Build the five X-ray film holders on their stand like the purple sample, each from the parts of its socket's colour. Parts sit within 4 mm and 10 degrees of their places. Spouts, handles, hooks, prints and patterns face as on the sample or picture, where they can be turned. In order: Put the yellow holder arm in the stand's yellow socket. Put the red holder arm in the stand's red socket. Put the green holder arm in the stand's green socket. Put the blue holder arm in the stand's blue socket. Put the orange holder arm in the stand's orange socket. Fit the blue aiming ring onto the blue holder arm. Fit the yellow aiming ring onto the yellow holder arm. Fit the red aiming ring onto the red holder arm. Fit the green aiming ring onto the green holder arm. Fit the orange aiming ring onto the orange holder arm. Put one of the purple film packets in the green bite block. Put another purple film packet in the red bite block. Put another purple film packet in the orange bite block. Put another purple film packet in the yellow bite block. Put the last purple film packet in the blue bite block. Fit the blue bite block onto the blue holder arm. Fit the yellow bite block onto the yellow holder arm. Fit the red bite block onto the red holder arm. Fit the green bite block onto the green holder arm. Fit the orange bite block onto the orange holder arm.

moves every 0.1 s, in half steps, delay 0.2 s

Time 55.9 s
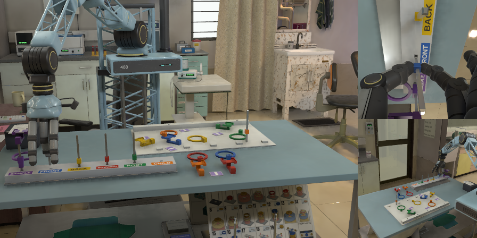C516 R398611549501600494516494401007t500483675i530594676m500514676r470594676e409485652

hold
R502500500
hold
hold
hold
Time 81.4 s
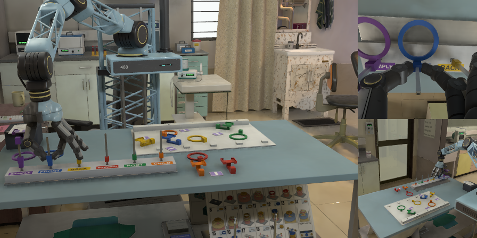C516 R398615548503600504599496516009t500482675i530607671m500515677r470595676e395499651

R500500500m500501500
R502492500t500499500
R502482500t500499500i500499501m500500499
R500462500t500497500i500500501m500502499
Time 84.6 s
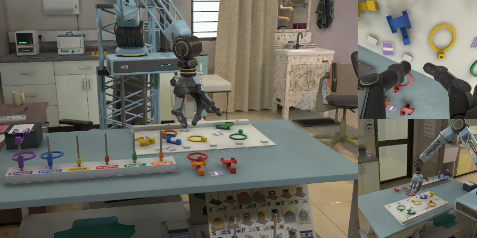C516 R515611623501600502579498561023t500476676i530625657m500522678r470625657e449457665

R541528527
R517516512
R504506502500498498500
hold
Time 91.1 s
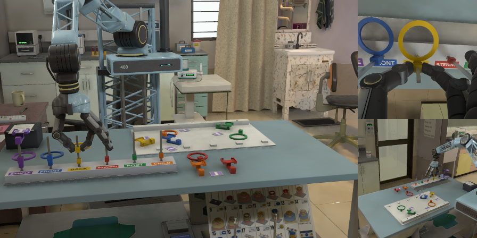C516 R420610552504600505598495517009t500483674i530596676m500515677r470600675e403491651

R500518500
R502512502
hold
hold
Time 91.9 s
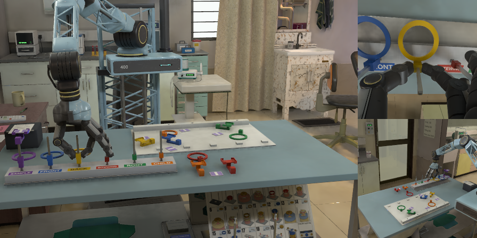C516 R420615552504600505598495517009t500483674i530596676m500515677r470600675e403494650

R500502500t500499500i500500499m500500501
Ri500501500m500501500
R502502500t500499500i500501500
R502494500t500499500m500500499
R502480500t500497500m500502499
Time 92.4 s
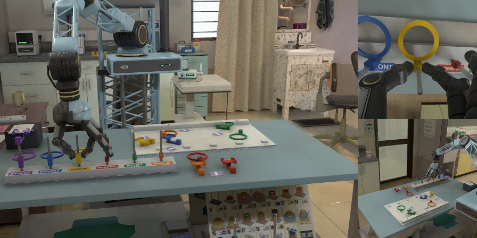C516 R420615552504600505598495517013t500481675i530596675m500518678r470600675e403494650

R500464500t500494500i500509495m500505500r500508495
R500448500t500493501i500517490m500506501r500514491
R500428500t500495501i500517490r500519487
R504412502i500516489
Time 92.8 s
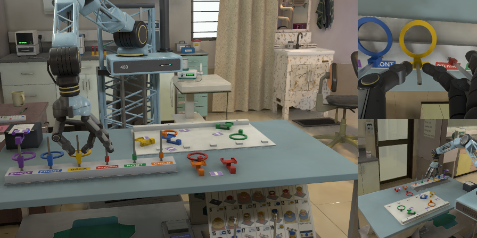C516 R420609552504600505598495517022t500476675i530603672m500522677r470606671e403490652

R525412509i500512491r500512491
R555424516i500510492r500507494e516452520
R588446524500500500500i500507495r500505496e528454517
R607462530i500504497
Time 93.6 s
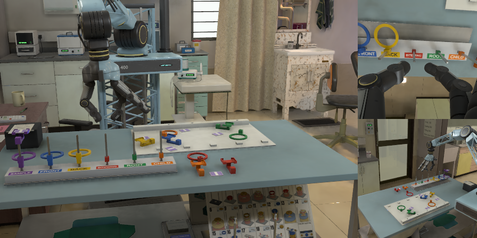C516 R449586560504600504598496517026t500474676i530622660m500524678r470625657e415471658

R621514533498500500500i500504496
R619520533
R619524535498500500500e555498492
R619530535i500504496
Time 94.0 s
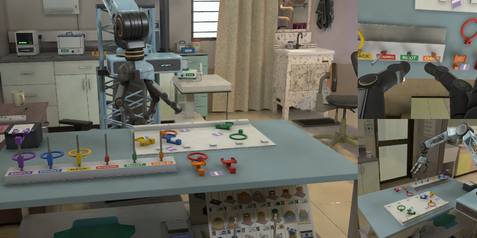C516 R471588566503600502598496517026t500474676i530622659m500524678r470625657e425468659

R617540533498500500500i500503497
R611548530
R607558532498500500500
R599568529
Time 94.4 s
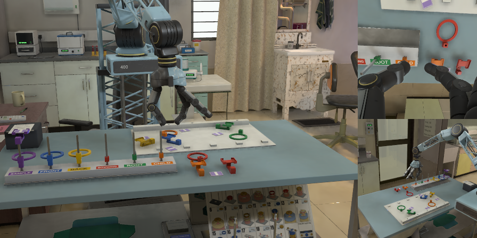C516 R496595573503600501599497517026t500474676i530621660m500524678r470625657e438468657

R582578525498500500500i500503497
R563582517
R535570512
R515552506i500503497
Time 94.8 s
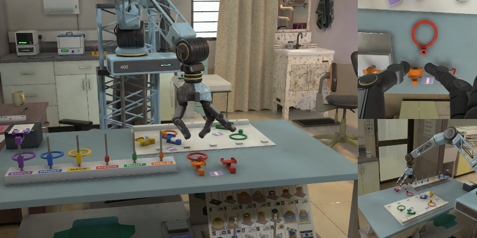C516 R515610578502600501599498516027t500474676i530620661m500524678r470625657e452475653

R504526500
Ri500503497
Ri500503497
Ri500503497
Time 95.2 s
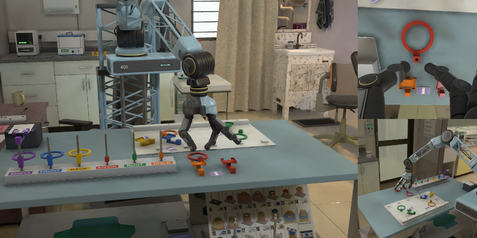C516 R518620579503600500599497516027t500474676i530619662m500524678r470625657e456481650

Ri500507494
hold
R498508500i500507494
R498524500
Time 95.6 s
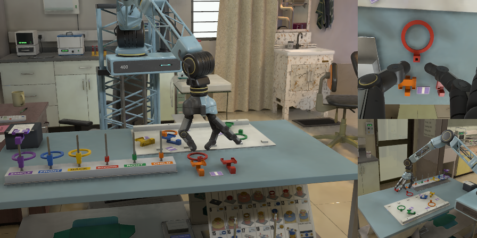C516 R518619579503600500599497517027t500474676i530620662m500524678r470625657e456481650

R498538500e497526488
R500542500
R498538502
R500526502
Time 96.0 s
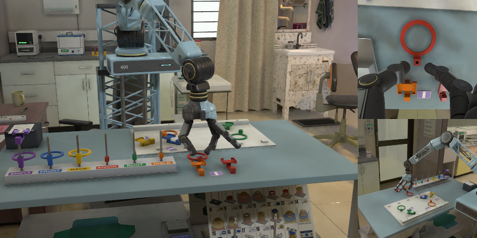C516 R518626579503600500599497516027t500474676i530625657m500524678r470625657e456486648

R500516502
R500508500
hold
Rt500499501
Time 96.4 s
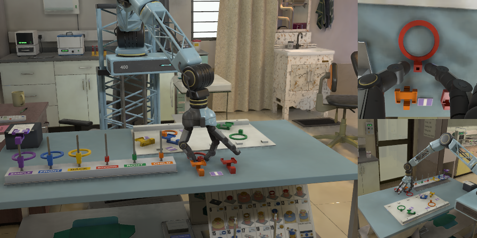C516 R518630579503600500599497517026t500474675i530625657m500524678r470625657e457488647

Rt500498501
Rt500502501m500497500
R500506500t500506500m500493500
R500506500502500498500t500509500m500495500
Rt500505500m500495500
R502506500t500504500m500495500
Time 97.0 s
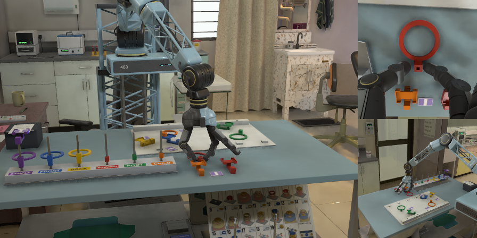C516 R518630579502600500599498516020t500476676i530625657m500520678r470625657e457488647

Rt500500501m500499500
R502500502t500509497i500498502m500487495r500498502
R502492502t500517493i500494505m500475488r500495505
R498476500t500522490i500491508m500468483r500491507
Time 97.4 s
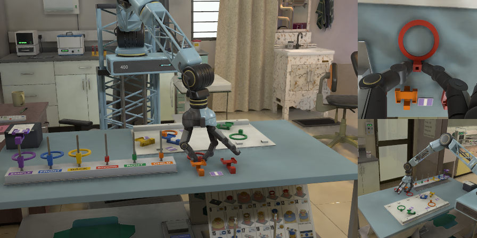C516 R518629579502600501599497516014t500480676i530625657m500517678r470624657e457488647

R496454500t500520491i500491507m500471485r500492507
R486434497i500492506m500471485r500492506
R475412491i500492506r500492506
R453400485500502500500i500492505m500471486r500492505
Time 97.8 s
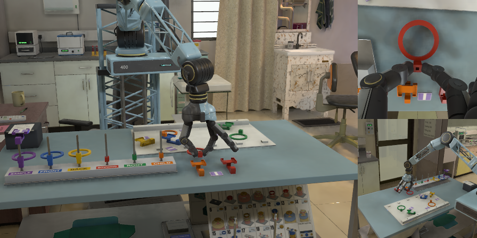C516 R517623579503600501599497517009t500482675i530616665m500515677r470616664e456485648

R432398479i500492505r500492505
R414410473i500495503r500493504
R403424469i500494503r500493504
R391440466t500518492m500472486r500494503
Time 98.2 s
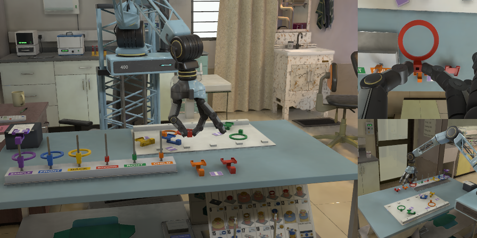C516 R504601575503600500599497516009t500483675i530606671m500515677r470606671e445471655

R385452465i500495503r500495503
R383462463i500495502r500496502e431494509
R379472463
R378482461
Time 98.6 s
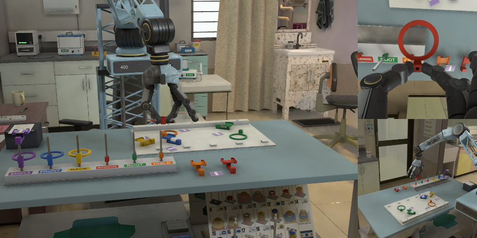C516 R484591569503600501599497516009t500482675i530601674m500515677r470600674e435467658

R377492463i500497501r500498501
R381502463
R387514466
R408524472
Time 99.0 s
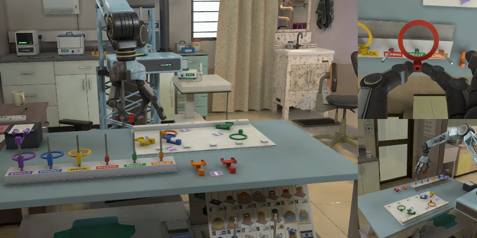C516 R459588561503600501599496516009t500482675i530596675m500515677r470597676e422468658

R442528482
R471522491
R490510497
hold
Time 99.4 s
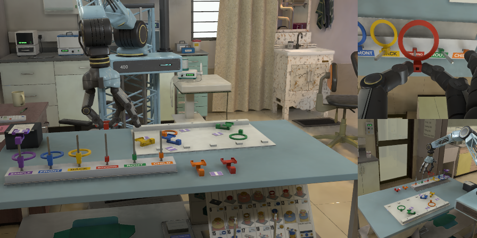C516 R442592556504600501599496516009t500482675i530595676m500515677r470596676e413474657

hold
R502500500
R502504500500498500500
R504508498500498498500
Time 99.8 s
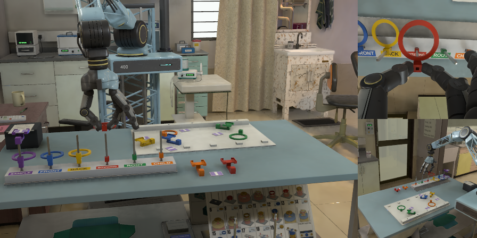C516 R441593556503600501599497516009t500482675i530595676m500515677r470596676e413475656

R504512498500498498500
R502516498
R500522500
R500528500
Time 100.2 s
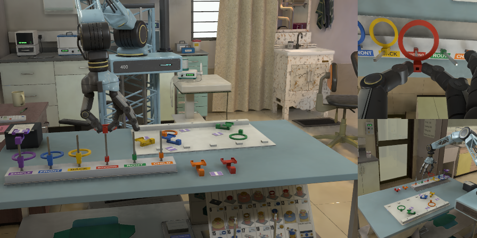C516 R442595555504600501598496517009t500482675i530595676m500515677r470596676e412476656

R500536502
R500548502
R500554500e491532487
R500556500e494534485
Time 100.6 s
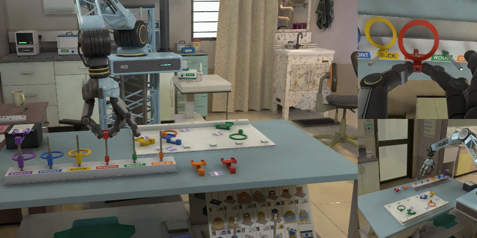C516 R442600555504600501598496517009t500483675i530595676m500515677r470596676e412479654

R498552502t500519492m500471486r500499500
R500544502
R500538502
R500530500
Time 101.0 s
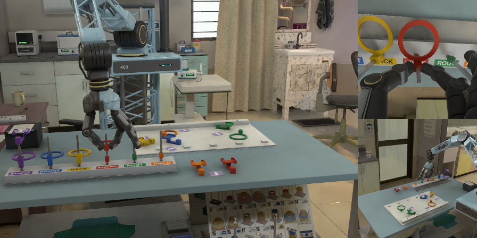C516 R442610555504600501598496517009t500483675i530595676m500515677r470596676e412484652

R500524502
R500516502
hold
hold
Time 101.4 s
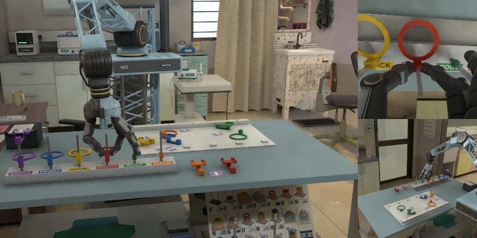C516 R442615555504600501598496517009t500483675i530595676m500515677r470595676e412487650

R500504500t500510496m500485494
R498502500t500501500m500499500
Rt500499500m500501500
R500500502
R500494502t500499500
R500480500t500499500m500500499
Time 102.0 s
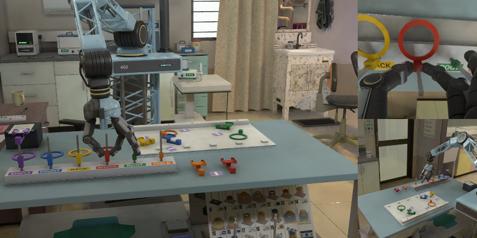C516 R442615555504600501598496517013t500482675i530595676m500518678r470595676e412487650

R498458500t500495500i500502499m500504500r500502499
R498440500t500492500i500515492m500507500r500515492
R500422500i500517491r500519489
R504416502t500496500i500516490r500519488
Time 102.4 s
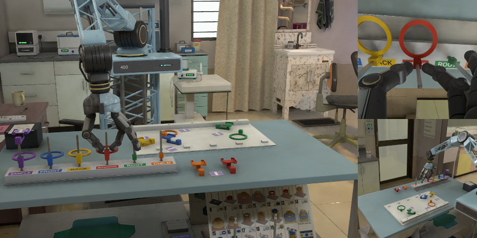C516 R442609555504600501598496517018t500479675i530596676m500520677r470596676e412485652

R515428512i500515489m500501500r500515489
R531452526i500513490r500511491
R561476547502502500500i500509494r500508494
R585490566502506500500i500505496
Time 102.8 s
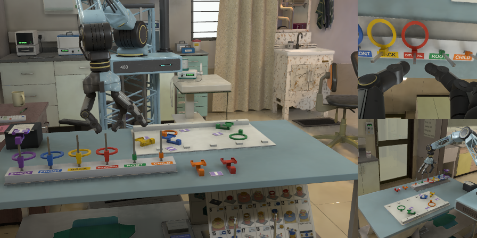C516 R445593558504600501598496517028t500473675i530619661m500525678r470620661e413474657

R600500579500510500500i500502498r500502498e537448526
R604504584500512500500e541450527
R604508584500514500500e550456523
R604512584500514500500i500501499
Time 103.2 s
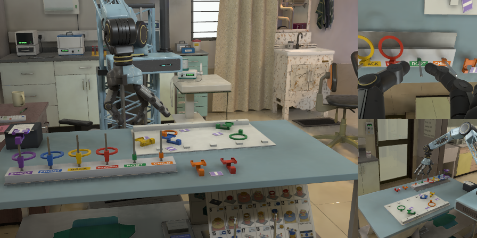C516 R464592573504600500599496511028t500473675i530624658m500525678r470624658e421463663

R606514584502514500500
R604514584502516498500
R604516584500516498500
R602516583500516500500
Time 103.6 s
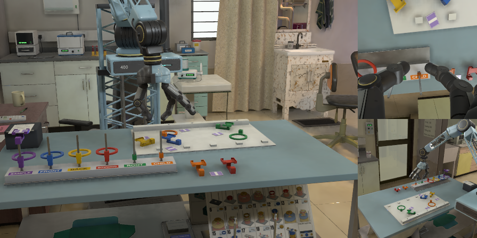C516 R483595588503600500600497501028t500473675i530624657m500525678r470624657e431457666

R604516584502516500500
R604518582502516500500
R602520581500516500500
R602522583500516500500
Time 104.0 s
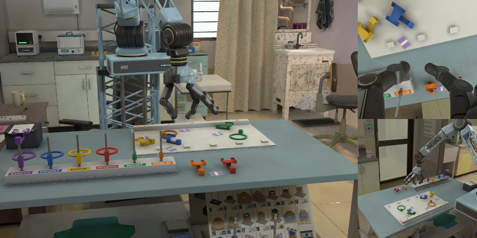C516 R505598606503600500599496489028t500473675i530624657m500525678r470624657e445451670

R604522584500514500500
R602524581500514500500e577502516
R602524581500514500500
R600526581500514500500
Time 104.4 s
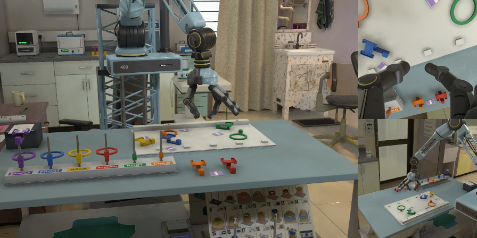C516 R526603623503600499597497478028t500473675i530624657m500525678r470624657e463449674

R602528581500514500500
R602532581500512500500
R594534577500510500500
R585536570500506498500
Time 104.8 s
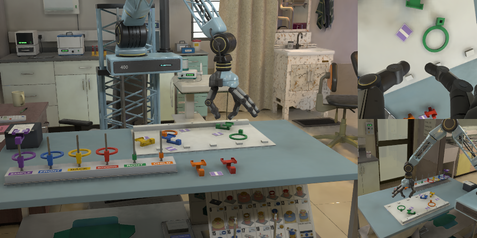C516 R547609639502600498594497467028t500473675i530624657m500525678r470624657e480451679

R563534551
R539530532
R516518516500500500500
hold
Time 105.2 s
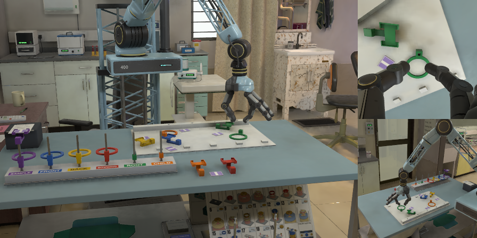C516 R564617653502600498593497464028t500473675i530624657m500525678r470624657e498456684

hold
hold
hold
R500500500
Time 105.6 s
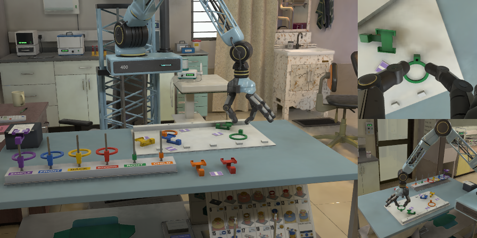C516 R564618653502600498593497464028t500473675i530624657m500525678r470624657e499457684

R500508500
R498524498502502498500
R498538498
R498542498
R500536500
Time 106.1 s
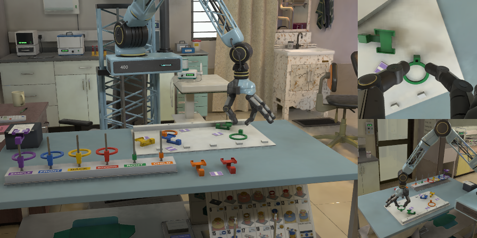C516 R565620653503600499593497463028t500473675i530624657m500525678r470624657e499458683

R500528500
R498516500
R500506500
Rt500500501
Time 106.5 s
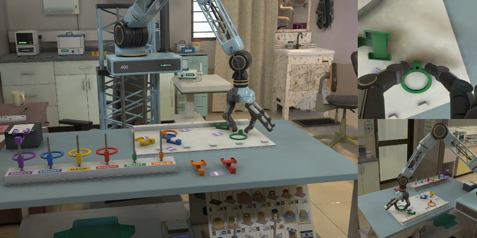C516 R564628653503600499593497463028t500473675i530624657m500525678r470624657e503464680

hold
Rt500499501
Rt500502500m500497500
R500506502t500505500m500494500
Rt500509500m500491500
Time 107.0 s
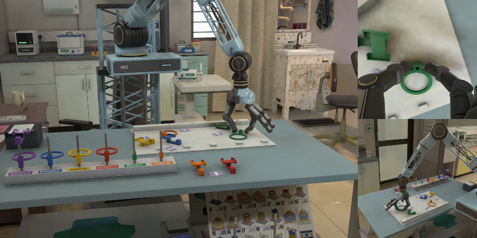C516 R564628653503600499593497463027t500474676i530624657m500524678r470624657e503464680

Rt500502499i500500501m500497499
Rt500509497i500497503m500487495r500497503
Rt500517493i500493506m500475488r500494505
R502498500t500523491i500493506m500468484r500493506
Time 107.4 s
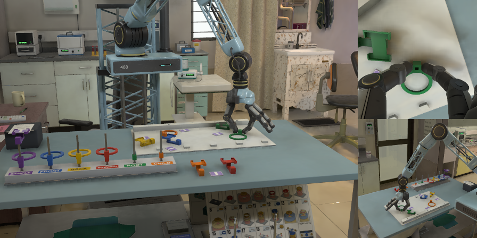C516 R564628653502600499593497463016t500478675i530625657m500517677r470624657e503464680

R500488500i500492506r500492506
R496474496500504500500i500492506r500492506
R487458489500508500500i500492506r500492506
R475444475500518500500i500492505r500492505
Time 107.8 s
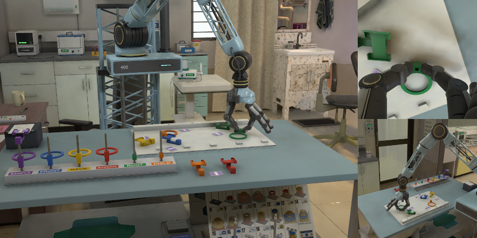C516 R564627653503600499593497463009t500482674i530616664m500514676r470616664e503463680

R454438459500532500500i500492505r500492505
R438438443500544500500i500492505r500492505
R429444434500552500500i500492505r500492505
R425452430502556500500i500492505r500492504
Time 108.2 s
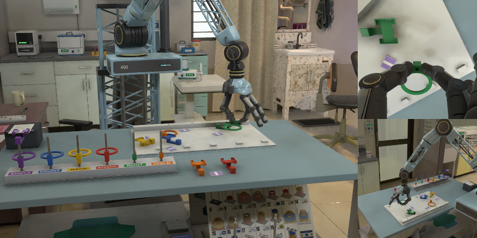C516 R556614645503600498582497443009t500482674i530606671m500515676r470606671e493453684

R423458427502558500500i500494503r500493504e454476499
R421462427500558500500e458480497
R419466427500556502500r500496502
R421470427500556502500i500498500
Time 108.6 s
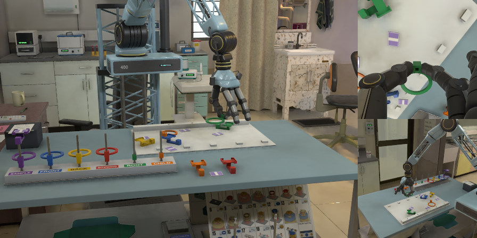C516 R542605632502600498557497418009t500482674i530598675m500515676r470598675e486449684

R421474427500558502500
R422476425500558500500i500498501
R421476427500558500500
R422478425500558500500
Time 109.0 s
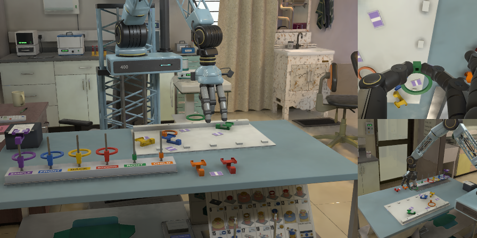C516 R525599617501600497518497402009t500482674i530595676m500515676r470595676e479446683

R419480427500558502500
R420482425500558502500
R420484425500558502500
R420486425500558500500
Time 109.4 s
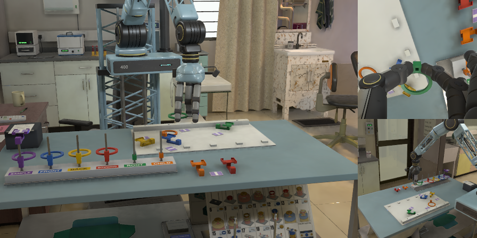C516 R508595601500600498476498403009t500482674i530595676m500515676r470595676e475447681

R422486425500558500500
R419488427500558502500
R419492427500558502500
R420494425498560502500
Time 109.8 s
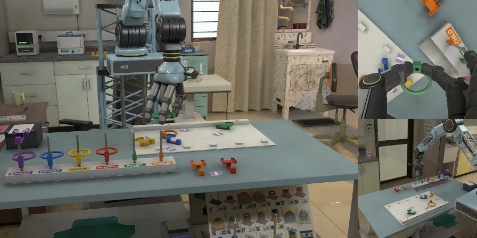C516 R492592586499600499438498422009t500482674i530595676m500515676r470595676e472450676

R420496425498560500500
R423498427498556500500
R425504432500552500500
R440510443500544502500
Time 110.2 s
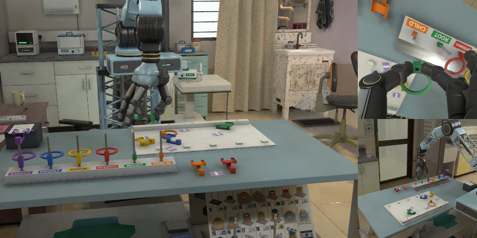C516 R473590568498600499408498460009t500482674i530595676m500515676r470595676e469460667

R458516461500532502500
R476514479498518500500
R489508493
R498502498
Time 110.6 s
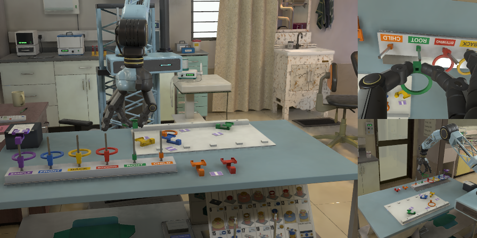C516 R463593560497600500401498484009t500482674i530595676m500515676r470595676e467467660

hold
hold
R502504500500502504500
R502508500501506506500
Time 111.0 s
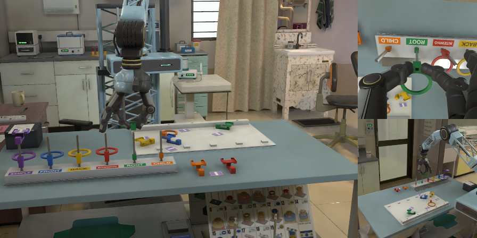C516 R463593559498600500401498484009t500482674i530595676m500515676r470595676e467468660

R504514498
R500518498
R498524500
R500532502e495514491
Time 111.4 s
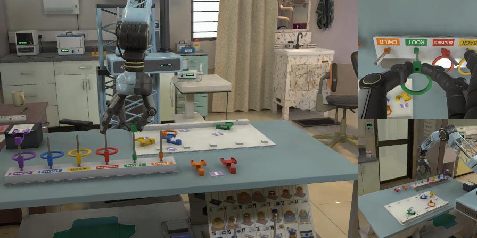C516 R464595559495600500401495487009t500482674i530595676m500515676r470595676e469469659

R500544502e495518487
R498554502e500524484
R500556502e502526484
R502554502
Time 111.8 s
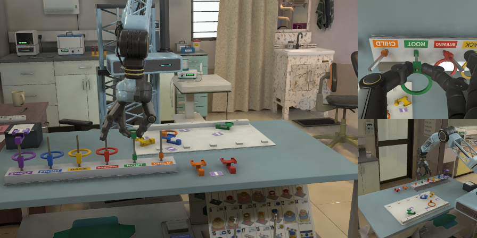C516 R463603559495600500401495487009t500482674i530595676m500515676r470595676e469473657

R500548500
R500540500
R500534502
R500528502
